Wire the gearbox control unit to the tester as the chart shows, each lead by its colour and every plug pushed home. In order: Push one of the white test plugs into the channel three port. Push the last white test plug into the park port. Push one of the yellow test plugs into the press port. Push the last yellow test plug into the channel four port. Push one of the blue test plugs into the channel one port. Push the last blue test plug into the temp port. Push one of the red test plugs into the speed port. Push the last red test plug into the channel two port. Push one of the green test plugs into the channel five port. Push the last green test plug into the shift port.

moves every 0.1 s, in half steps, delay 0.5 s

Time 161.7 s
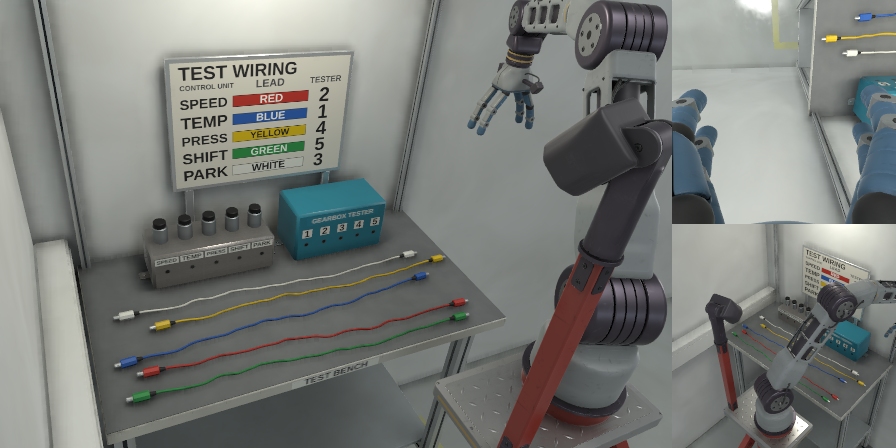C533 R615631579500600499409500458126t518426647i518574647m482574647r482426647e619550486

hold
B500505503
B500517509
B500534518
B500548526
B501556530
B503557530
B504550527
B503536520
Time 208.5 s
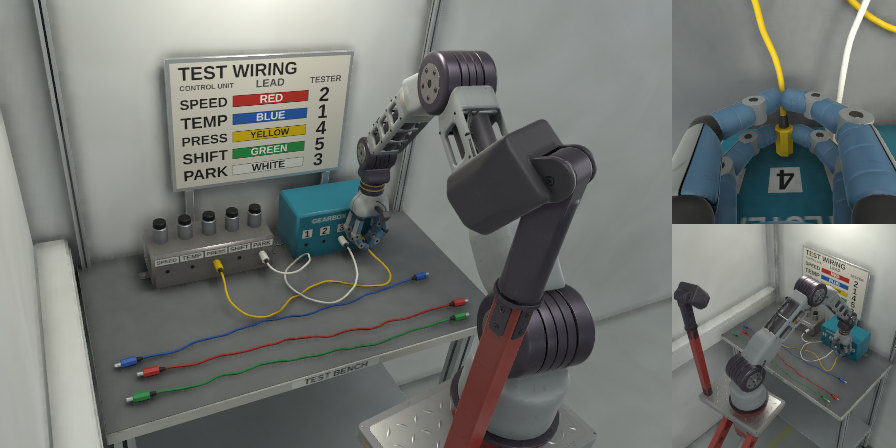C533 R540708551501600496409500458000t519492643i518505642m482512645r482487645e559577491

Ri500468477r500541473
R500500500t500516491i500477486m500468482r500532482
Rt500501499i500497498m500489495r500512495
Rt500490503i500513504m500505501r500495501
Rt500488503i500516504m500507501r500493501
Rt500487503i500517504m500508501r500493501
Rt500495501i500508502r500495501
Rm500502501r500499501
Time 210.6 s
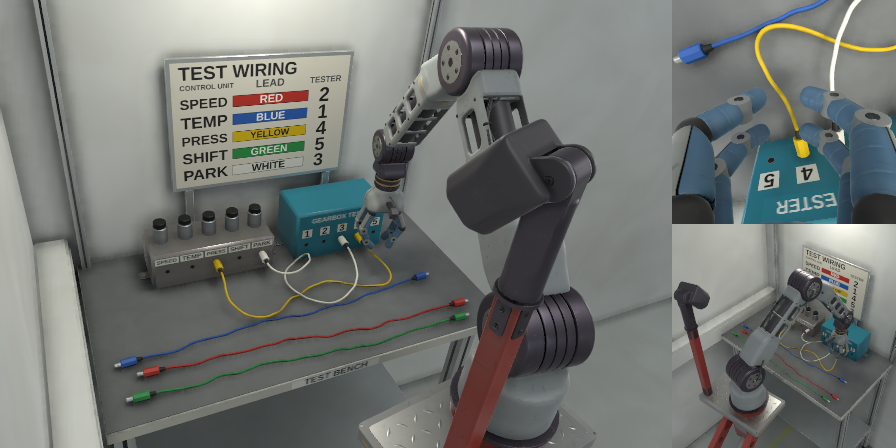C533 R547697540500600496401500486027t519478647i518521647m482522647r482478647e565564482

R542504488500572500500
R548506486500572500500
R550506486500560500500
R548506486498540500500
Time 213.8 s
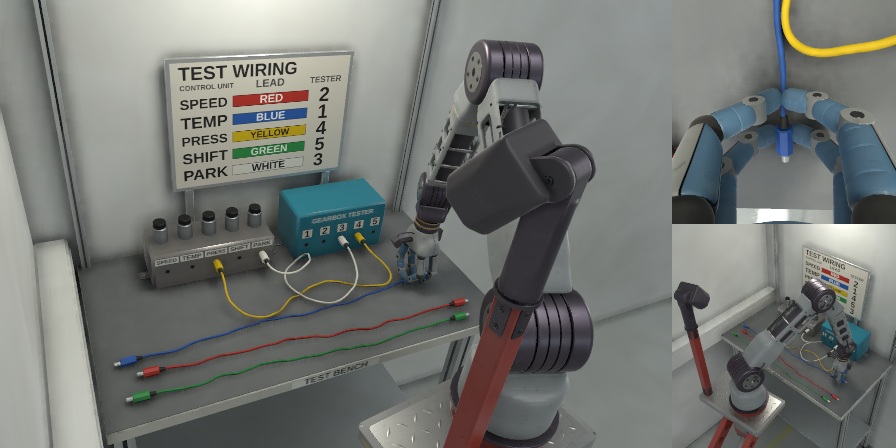C533 R570718532495600497452500588000t519492644i518506643m482513645r482487645e578571490

R424452492500440500500
R411478489500434500500
R413492489500434500500
R415500490500434500500
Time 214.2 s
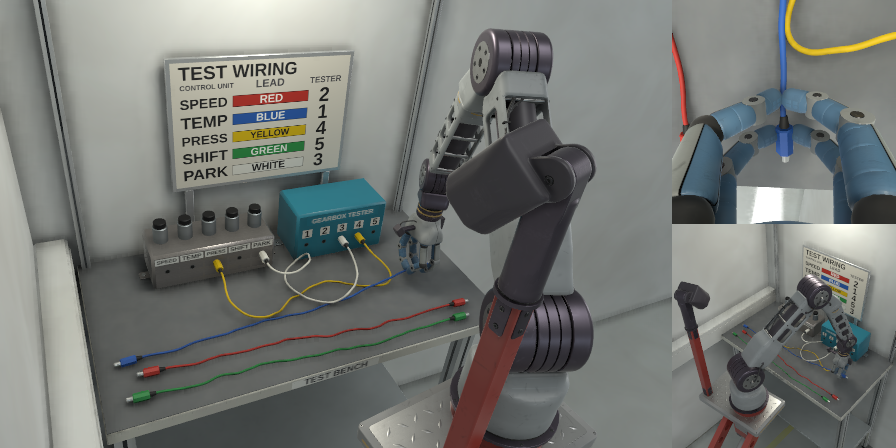C533 R569704532496600497444500583000t519492644i518506643m482513645r482487645e577562482

R417502489500434500500
R418500491500432500500
R417500489500432500500
R413500489500434500500
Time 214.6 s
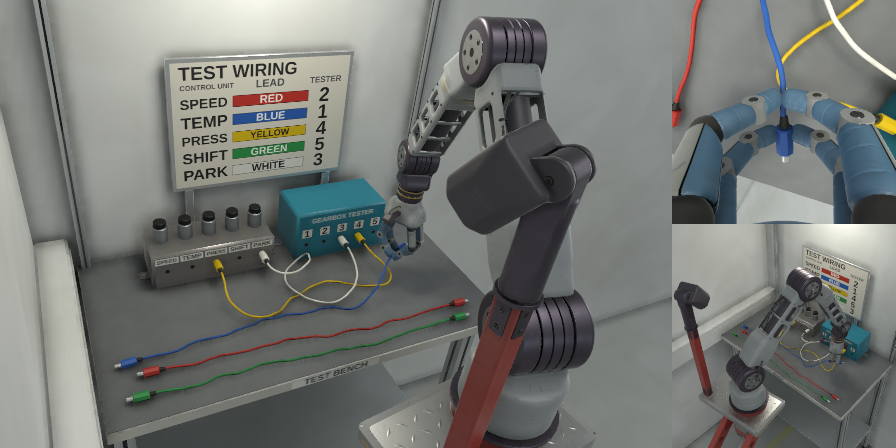C533 R555698530498600496417500556000t519492644i518506643m482513645r482487645e571559478

R408502488500436502500
R404510495500442502500
R409518500500450500500
R427532512500466500500
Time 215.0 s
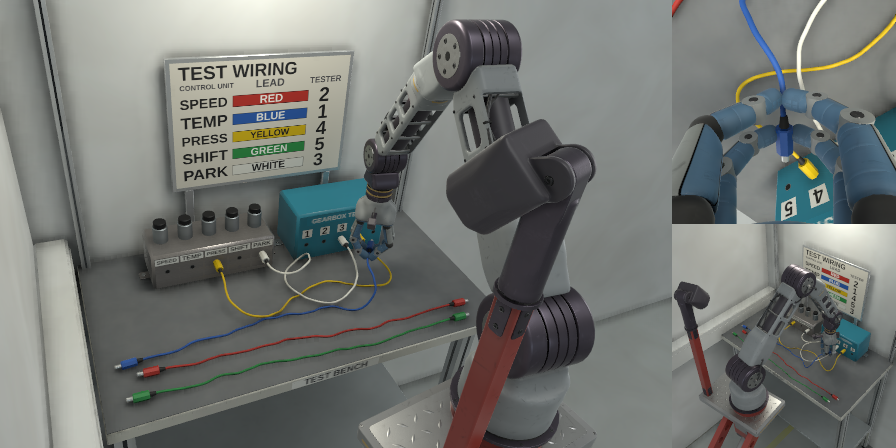C533 R536698528500600495400501506000t519492644i518506643m482513645r482487645e558561476

R451542518500482500500
R470542522
R481532515
R490516509
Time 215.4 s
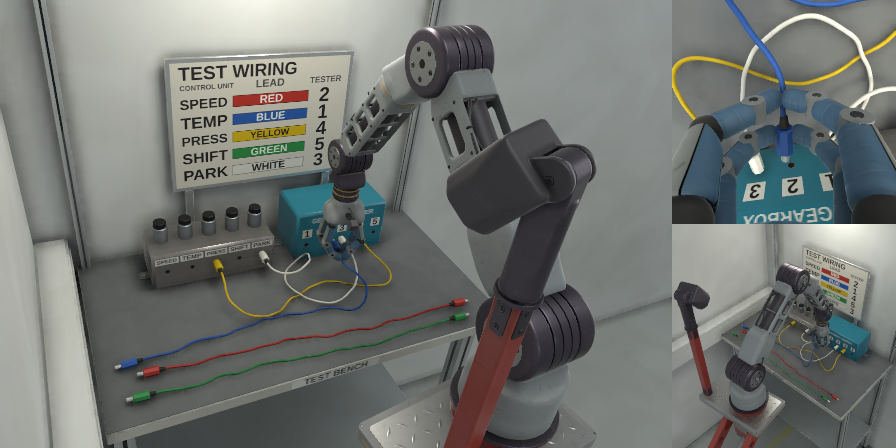C533 R520699526501600496405500470000t519492644i518506643m482513645r482487645e550563475

hold
hold
hold
R500500502
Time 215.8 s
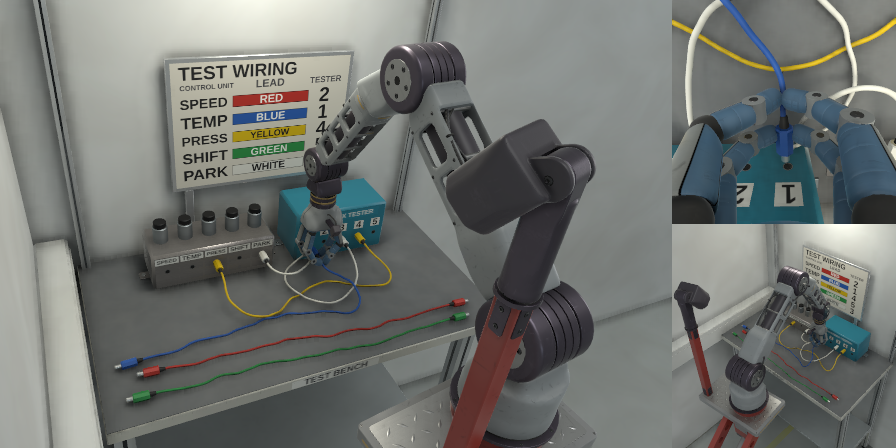C533 R510707530503600496409501458000t519492644i518506643m482513645r482487645e542572479

R499498506500500502500
R496498509
R495498512
R495500512
R497500511
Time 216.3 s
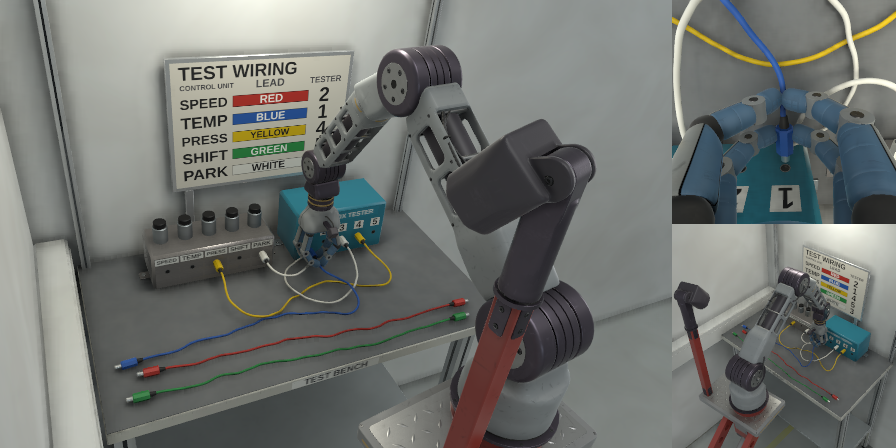C533 R510708530502600496409500459000t519492644i518506643m482513645r482487645e541574480

R495500512
R495500512
R495500514
R494498516
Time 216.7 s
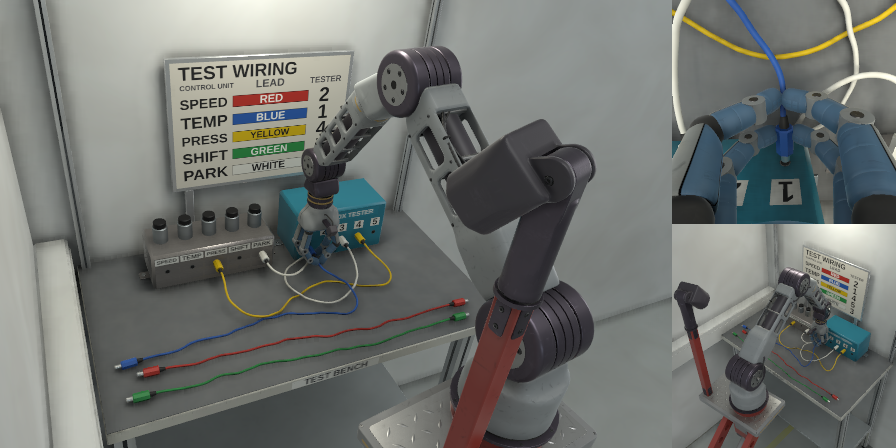C533 R509708532501600496409500459000t519492644i518506643m482513645r482487645e541574481

R494498516
R492498516
R492498518
R494498516
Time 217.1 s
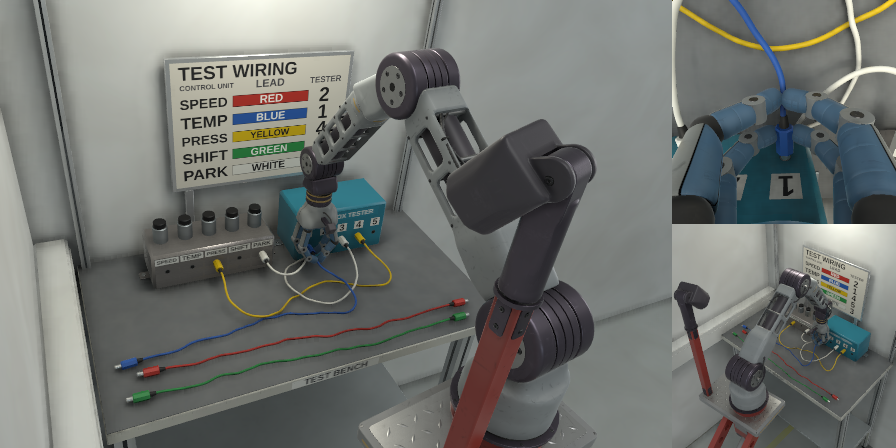C533 R508708534502600496409500459000t519492644i518506643m482513645r482487645e541576482

Rr500541473
R495498512
R498498507
R499500502
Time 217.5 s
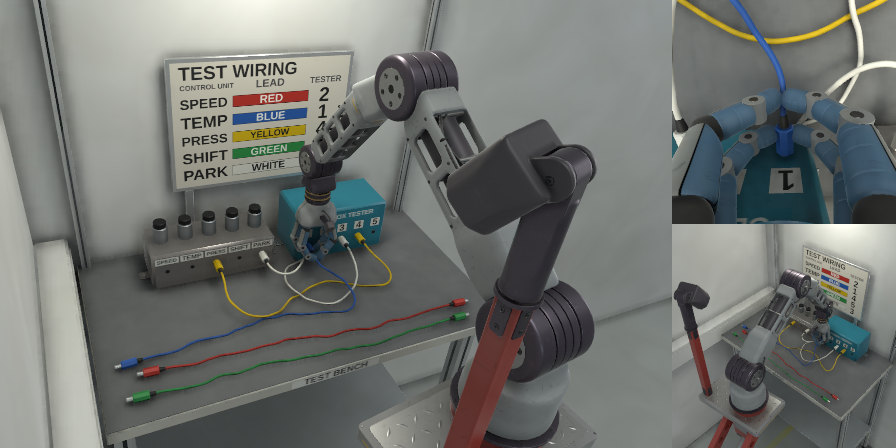C533 R507708536502600495409500458000t519492644i518506643m482513645r482487645e540577482

R500500500
R501500498
hold
hold
hold
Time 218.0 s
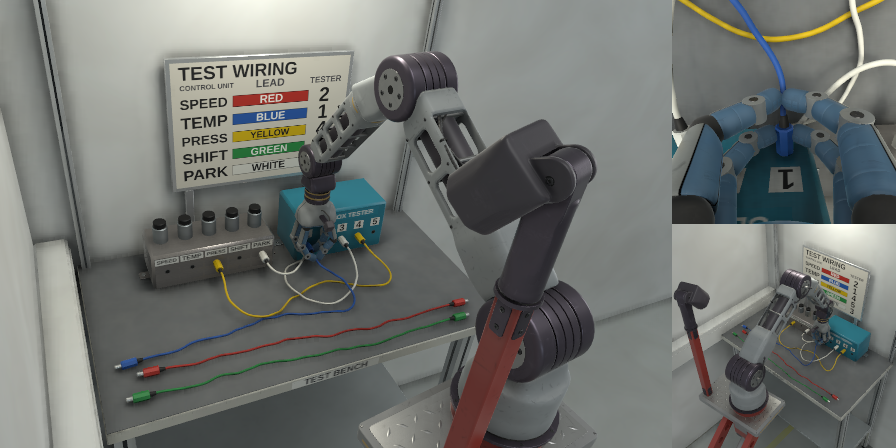C533 R507708536502600495409500459000t519492644i518506643m482513645r482487645e540577482

R500500500t500518490i500474484m500467481r500533481
Rt500503498i500494497m500486494r500514495
Rt500491502i500511503m500504501r500496501
R500500500t500488503i500514504m500507502r500493502
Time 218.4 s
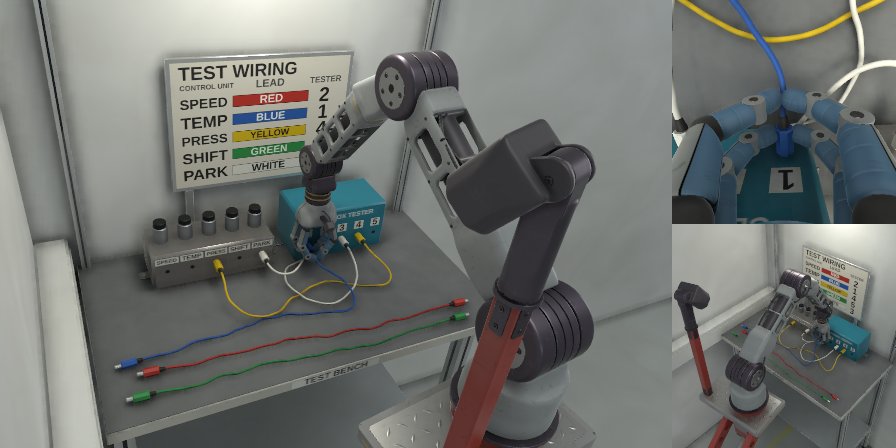C533 R507708535501600496409500459000t519492644i518506643m482513645r482487645e541577482

Rt499488503i500516504m500507502r500492502
Rt500494501i500509502m500506501
Rt500499500i500503500m500505500r500498500
Rm500504500
R501494498t500499500i500501500m500505500r500499500
R505472488r500499500
R509450469500498500500m500502500
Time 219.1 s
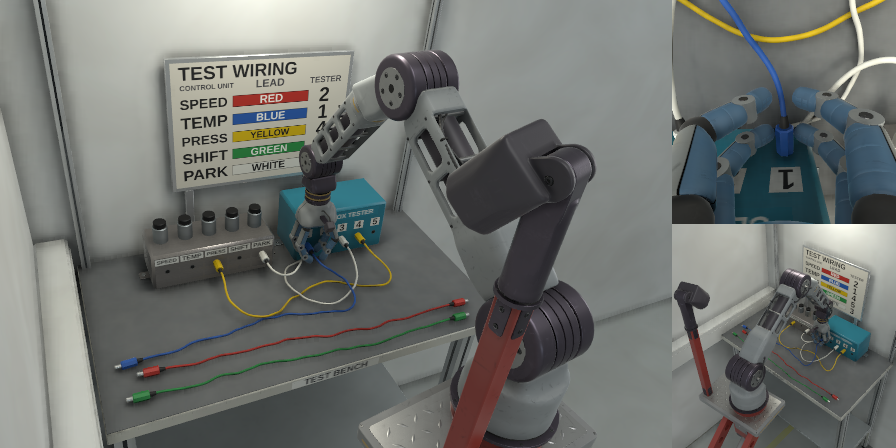C533 R507708535501600496409500459020t519481646i518517646m482518646r482482646e541577482

R501446436500492500500m500498500
R483460407500482500500m500497500
R445480394500466500500
R415494397500452500500
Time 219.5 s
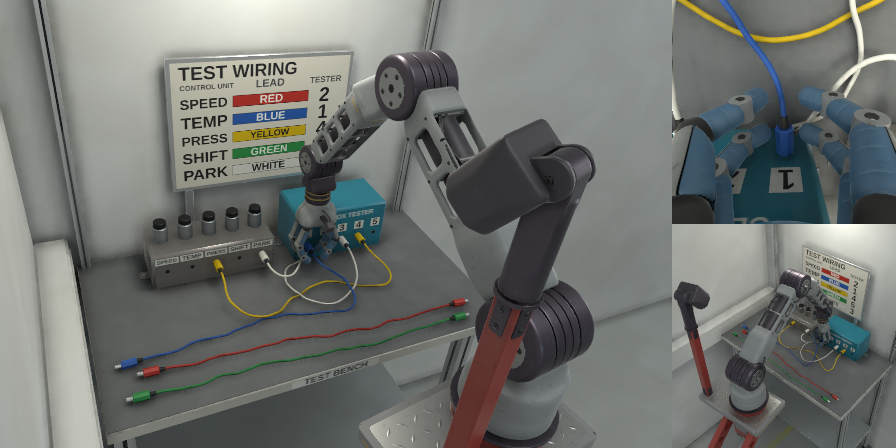C533 R508707535501600496409500459026t519479646i518521647m482523647r482479647e541575481

R394502403500440498500
R392502405500432498500
R394504411500428498500
R398504414498428500500
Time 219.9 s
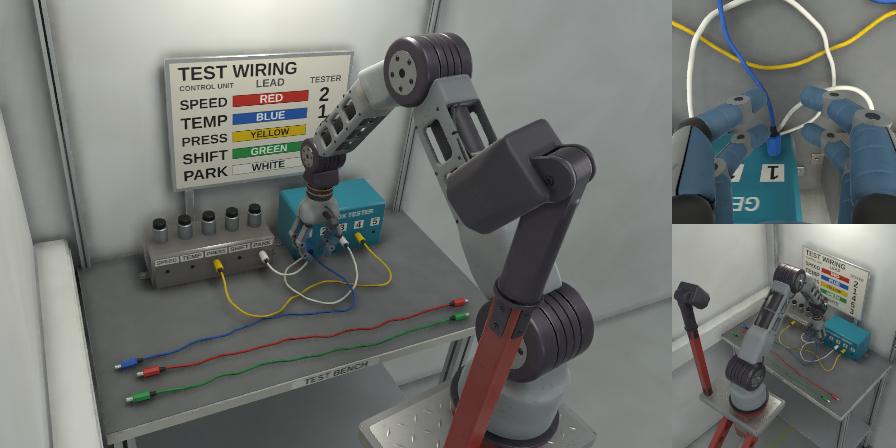C533 R506698521501600497413500451027t519478646i518521647m482523647r482479647e540564470

R399504418498428500500
R401504417500428500500
R399504416500428500500
R396504412500428500500
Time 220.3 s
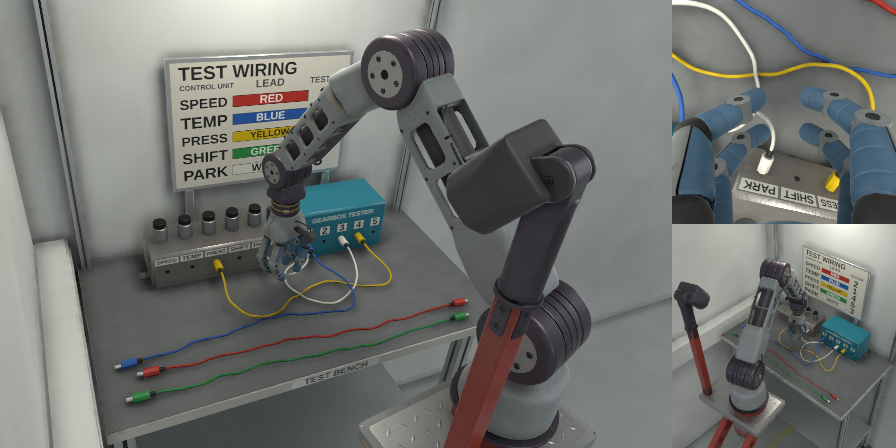C533 R486698502504600498441501419027t519478646i518521647m482522647r482479647e528565459

R394504411500432500500
R396504410500438500500
R404504419500450500500
R412504427500460500500
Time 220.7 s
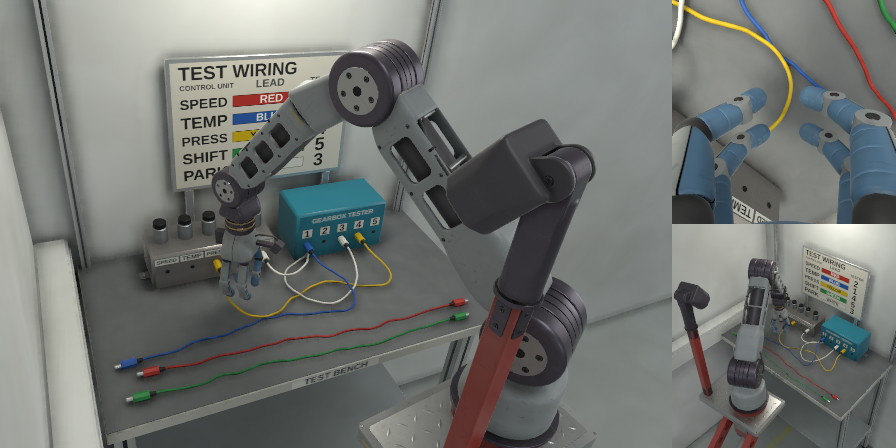C533 R466699485505600500488501401027t519478646i518521647m482522647r482479647e517568449

R425502436498474500500
R437502445499484502500
R451500459
R464502470
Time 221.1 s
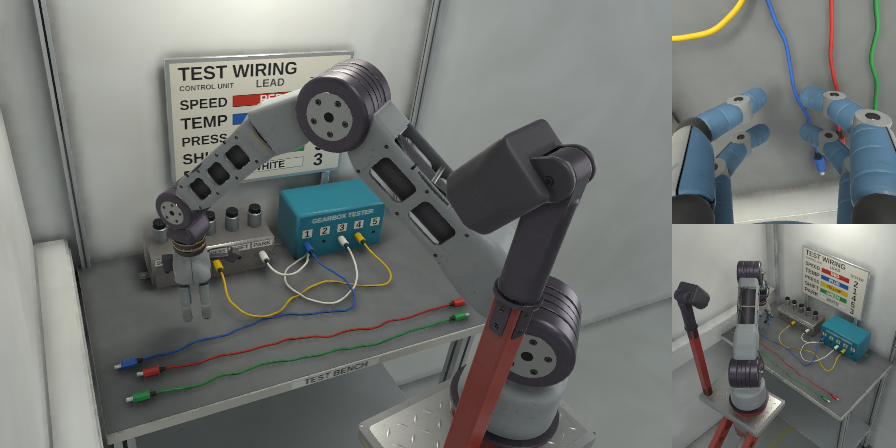C533 R445699467505600502533500406027t519478646i518521647m482522647r482479647e506575438

R480502484500500500500
hold
R500498500
hold
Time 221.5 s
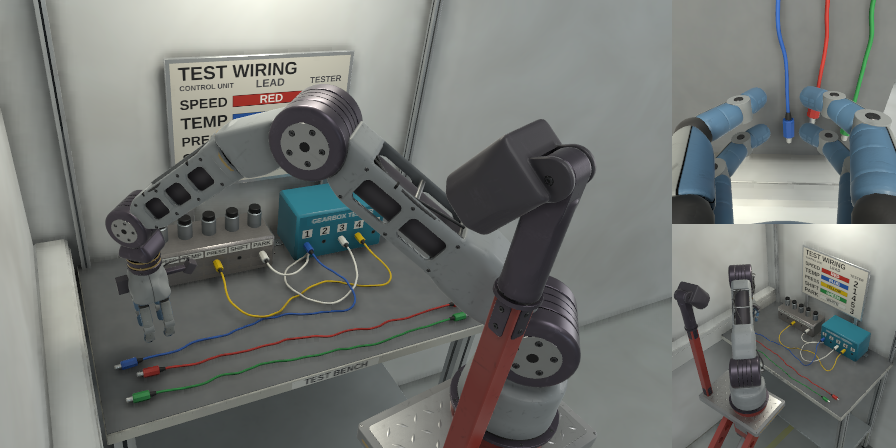C533 R430700455504600503549500413027t519478646i518521647m482522647r482479647e500580432

R500500500
R500514500
R498534500
R499552502
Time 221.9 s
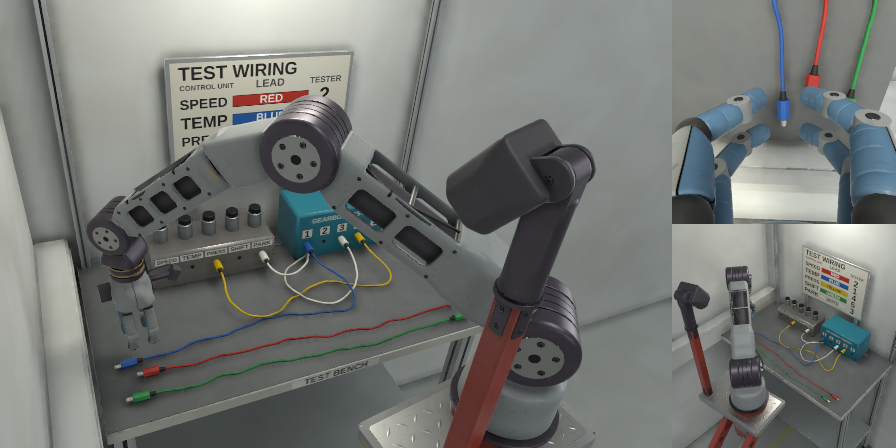C533 R427700452505600503549500413027t519478646i518521647m482522647r482479647e498582431

R499560502
R498558500
R498550500i500499500r500501500
R500538500t500504500i500496500m500496500r500504500
